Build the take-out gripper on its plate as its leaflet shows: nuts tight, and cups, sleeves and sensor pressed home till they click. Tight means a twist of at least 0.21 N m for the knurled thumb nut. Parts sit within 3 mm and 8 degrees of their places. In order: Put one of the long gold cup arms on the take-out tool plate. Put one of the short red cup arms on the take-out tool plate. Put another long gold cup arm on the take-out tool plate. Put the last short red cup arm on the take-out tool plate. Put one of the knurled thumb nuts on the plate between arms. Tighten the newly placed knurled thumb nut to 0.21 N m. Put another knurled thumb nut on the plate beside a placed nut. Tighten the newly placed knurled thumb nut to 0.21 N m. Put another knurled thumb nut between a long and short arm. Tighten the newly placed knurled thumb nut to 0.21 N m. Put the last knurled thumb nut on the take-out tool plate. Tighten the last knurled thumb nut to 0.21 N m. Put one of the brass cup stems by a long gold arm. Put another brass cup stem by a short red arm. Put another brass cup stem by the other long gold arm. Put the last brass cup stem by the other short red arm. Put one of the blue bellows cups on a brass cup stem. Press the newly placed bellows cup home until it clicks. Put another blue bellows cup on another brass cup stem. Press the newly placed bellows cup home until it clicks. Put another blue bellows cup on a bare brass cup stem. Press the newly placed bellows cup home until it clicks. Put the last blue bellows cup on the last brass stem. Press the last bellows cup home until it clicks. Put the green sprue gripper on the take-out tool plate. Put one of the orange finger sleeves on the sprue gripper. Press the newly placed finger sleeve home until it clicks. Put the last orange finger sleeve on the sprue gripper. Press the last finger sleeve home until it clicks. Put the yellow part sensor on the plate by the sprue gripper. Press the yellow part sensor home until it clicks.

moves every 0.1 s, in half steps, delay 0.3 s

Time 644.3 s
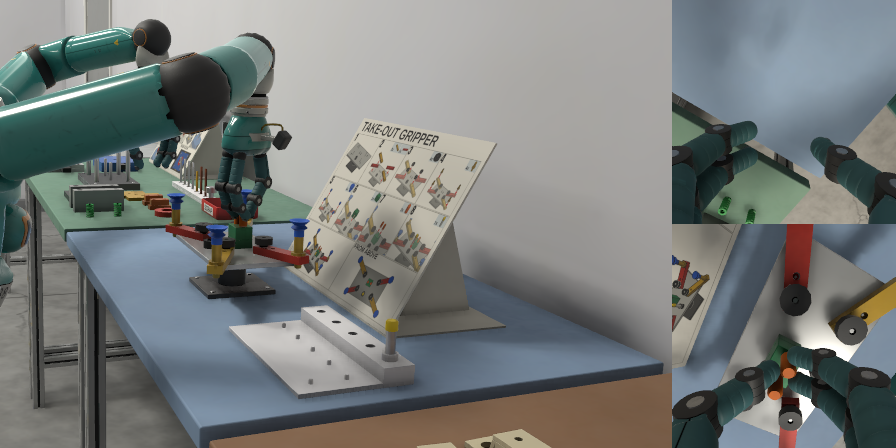C511 R468563578499600501442500418008t500487645i512512646m488512646e458515505 L413555666500600500443500418041t500530645i512471646m488471646e347514698

R500498500t500494500i500505500m500505500
R500490500t500492500i500508500m500508500
R500484500m500507500
R500480500505500496500
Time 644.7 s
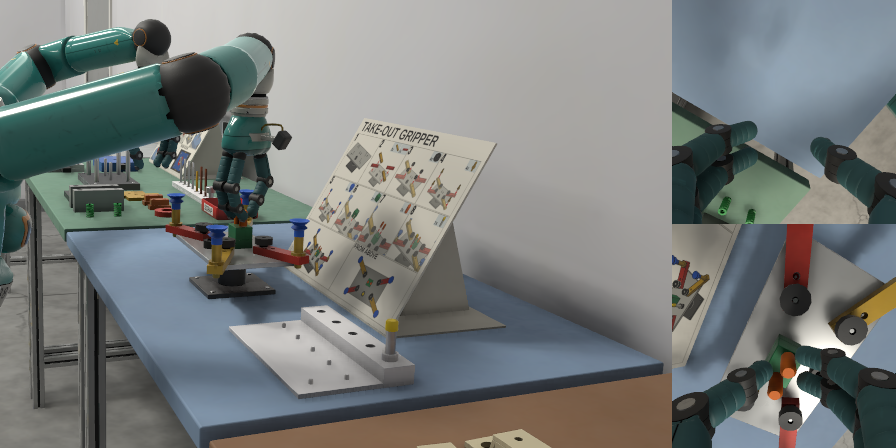C511 R468563578499600501442500418020t500481645i512518646m488518646e458515505 L413555666500600500443500418041t500530645i512471646m488471646e347514698

R499482496508500491500t500498500
R490488482508500491500
R480496471508500493500
R476502468
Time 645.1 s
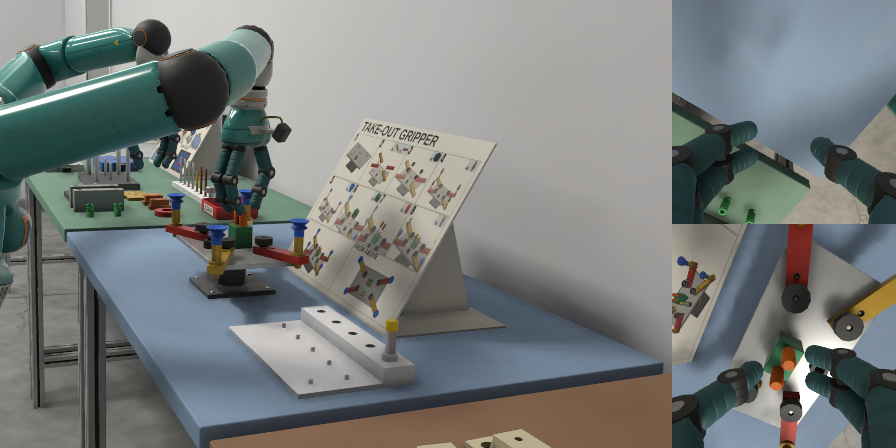C511 R468559578502600504442504418034t500474645i512525646m488525647e457513503 L413555666500600500443500418041t500530645i512471646m488471646e347514698

R480506471
R488510483500500500500
R496512493
R499514498
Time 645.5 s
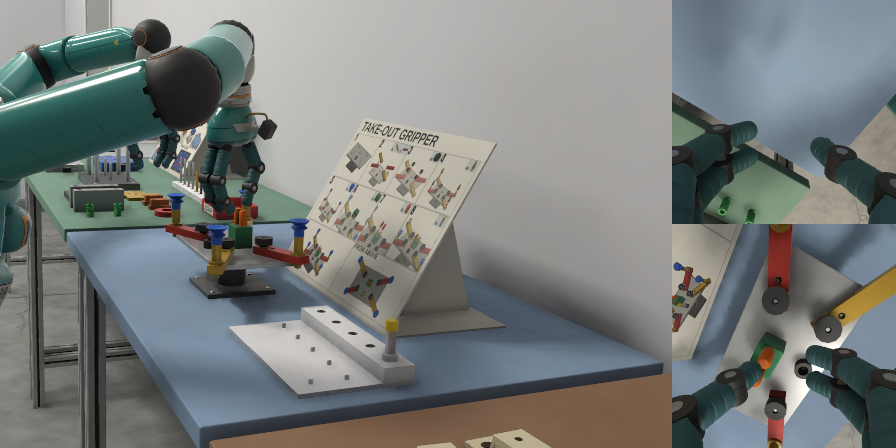C511 R464559573505600507442509419034t500474645i512525647m488525647e457513496 L413555666500600500443500418041t500530645i512471646m488471646e347514698

R499518498
R501524497
R501528497
hold
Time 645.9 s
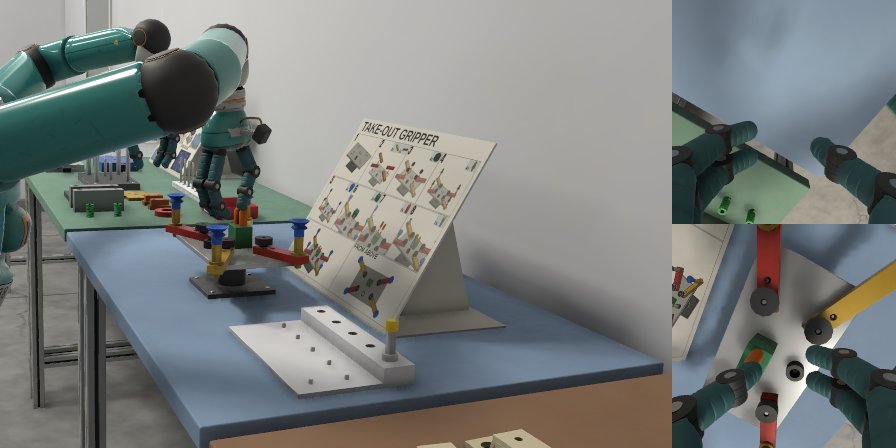C511 R463560571506599509443511419034t500474645i512525647m488525647e456514493 L412555666500600500443500418041t500530645i512471646m488471646e347514698

Rt500499502
hold
hold
R499506496t500499503e500496506
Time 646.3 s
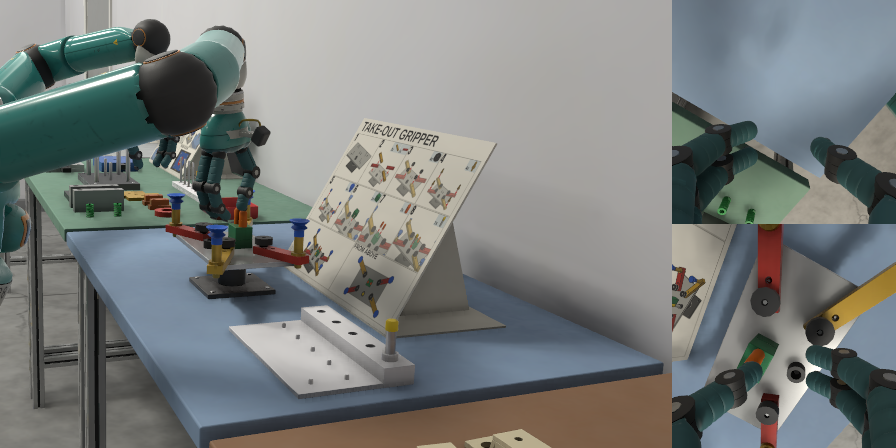C511 R463561571507599510443512419034t500474644i512525647m488525647e456514492 L412555666500600500443500418041t500530645i512471646m488471646e347514698

R501490496e496484508
R510480486495502504500e494486496
R521476470497506503500t500504500i500497500m500497500
R537484445499514503500t500507498
R551494426499524503500t500503498
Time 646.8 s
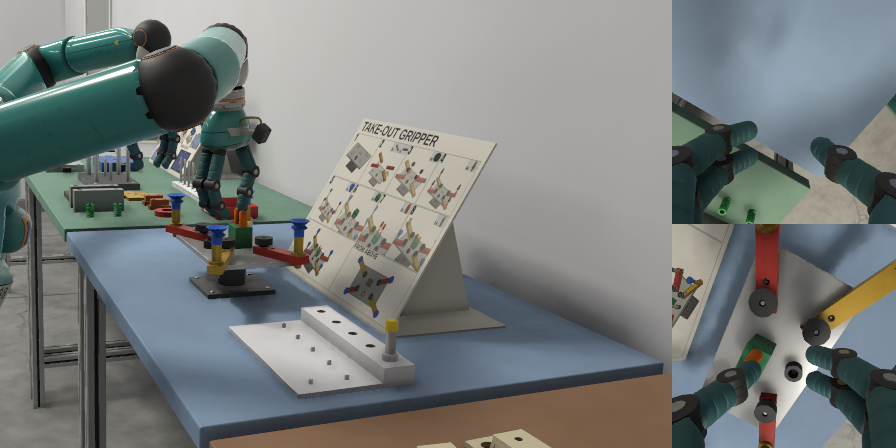C511 R463559571506599508442510419035t500473647i512525647m488525647e456513492 L413555666500600500443500418041t500530645i512471646m488471646e347514698

R559502413499534504500
R562504409499542504500e478506440
R564506407499546504500e477506444
R562508407499548504500e478504453
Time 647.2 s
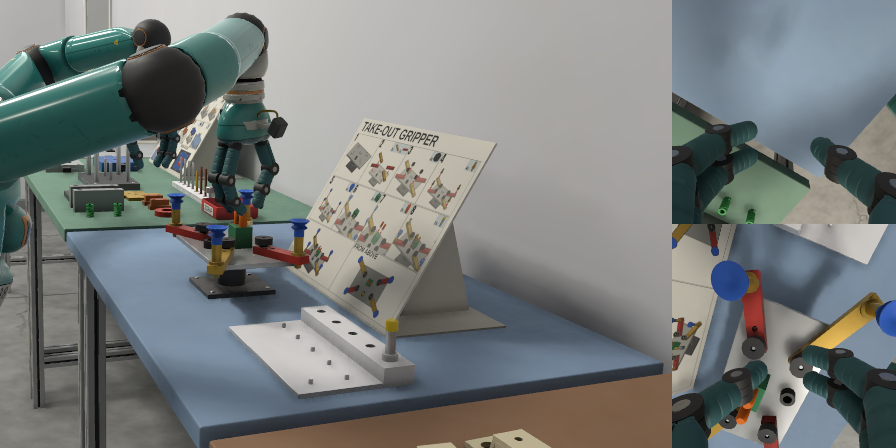C511 R472556558505600507432508427028t500478645i512522646m488522646e454513485 L413555666500600500443500418041t500530645i512471646m488471646e347514698

R562512407497550505500
R562514409497550503500
R562514409497552503500
R562514409499552503500
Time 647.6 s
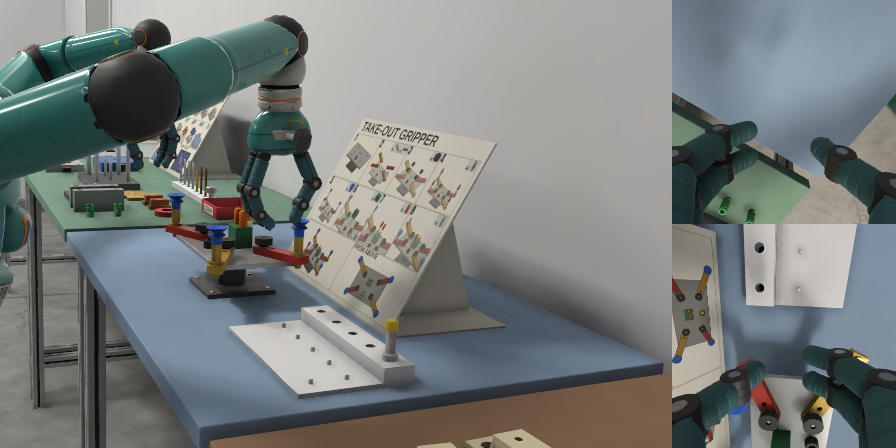C511 R485558538503600505411505455028t500477645i512522646m488522646e449515473 L413555666500600500443500418041t500530645i512471646m488471646e347514698

R562516407499552503500
R562516407497550503500e495504491
R562518409497546503500e499504498
R561518412498542501500e508508504
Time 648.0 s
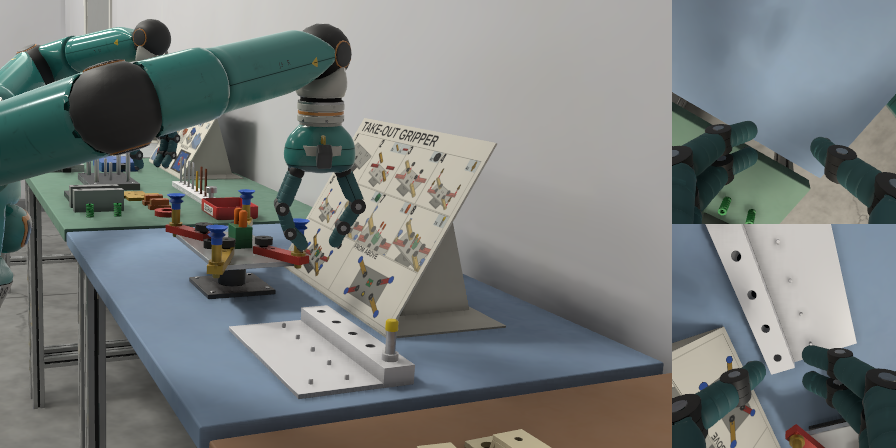C511 R499561518502600503400502491028t500477645i512522646m488522646e446517466 L413555666500600500443500418041t500530645i512471646m488471646e347514698

R558520415498538501500e511512509
R553520421498532501500e513512515
R542520437498522501500e514510516
R530518458497512499500
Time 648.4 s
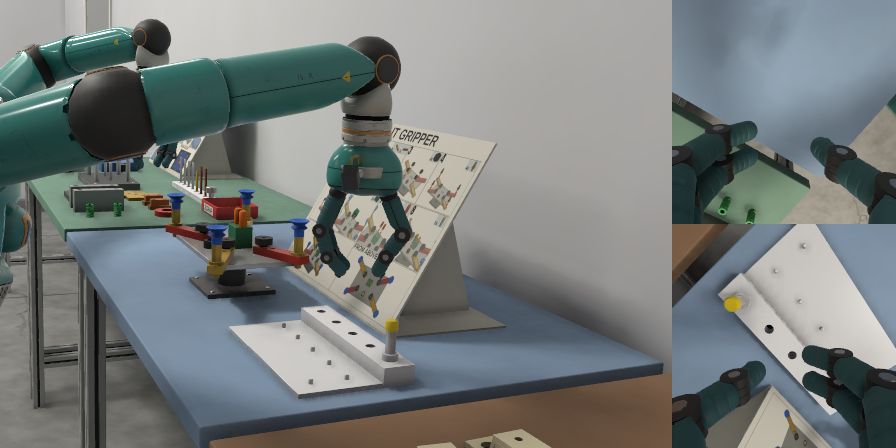C511 R512565499500600501403500525028t500477645i512522646m488522646e446519465 L413555666500600500443500418041t500530645i512471646m488471646e347514698

R516510478
hold
R500500500
hold
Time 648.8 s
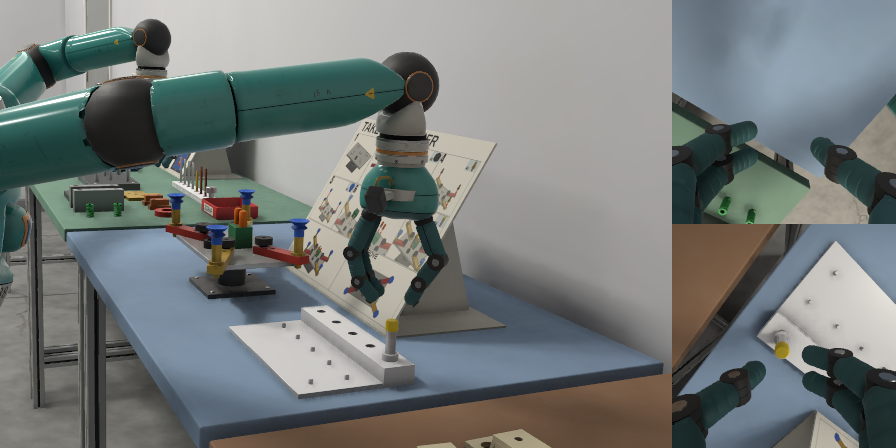C511 R520568487500600500408500539028t500477645i512522646m488522646e449521469 L413555666500600500443500418041t500530645i512471646m488471646e347514698

R500504500t500504500i500496500m500496500
R503516501t500502500i500498500m500498500
R503528501t500505499i500496499m500496499
R501530502t500501500i500499500m500499500
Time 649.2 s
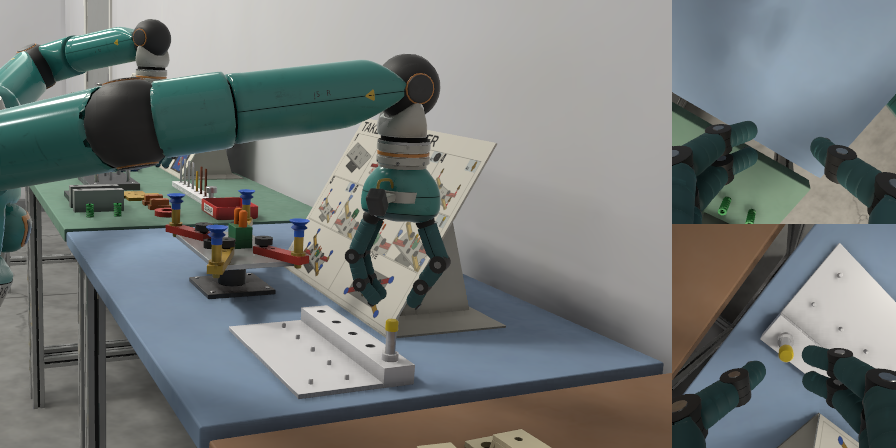C511 R520569486500600500408500539027t500477645i512522646m488522646e449522469 L413555666500600500443500418041t500530645i512471646m488471646e347514698

R500526500t500503499i500497499m500497499
R500520500t500500501i500499501m500499501
R500516500t500502500i500499500m500499500
R500510500t500505499i500497499m500497499
